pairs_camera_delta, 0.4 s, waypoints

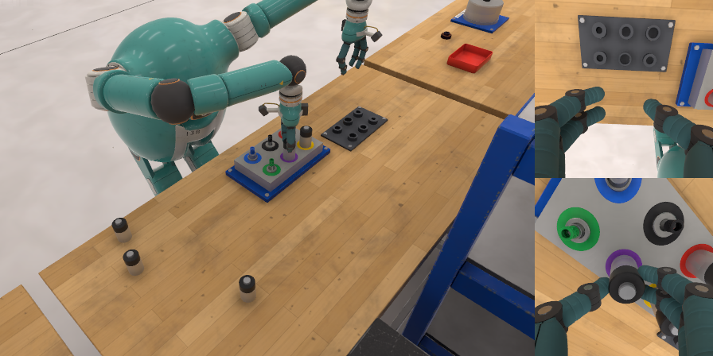R 62 -99 1161, 2 68 73, -3 -73 68, 25, tips 0 -20 143, 12 22 146, -12 22 146. L 251 -342 1254, 1 71 70, -69 52 -51, 40, tips 0 29 145, 12 -28 147, -12 -27 146. Base. Camera 1700, -2 -72 -70

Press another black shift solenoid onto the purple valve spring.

R: position x=+0 y=-1 z=-1 rotation rx=-0.2 ry=-0.3 rz=+0.2 grip=-12 thumb thumb_x=+0 thumb_y=+0 thumb_z=-1 index index_x=+0 index_y=-1 index_z=+0 middle middle_x=+0 middle_y=-1 middle_z=+0 | L: position x=+1 y=+0 z=-1 grip=+1 thumb thumb_x=+0 thumb_y=+0 thumb_z=+0 index index_x=+0 index_y=+0 index_z=+0 middle middle_x=+0 middle_y=+0 middle_z=+0 | base forward=+0 left=+0 turn_left=+0.0
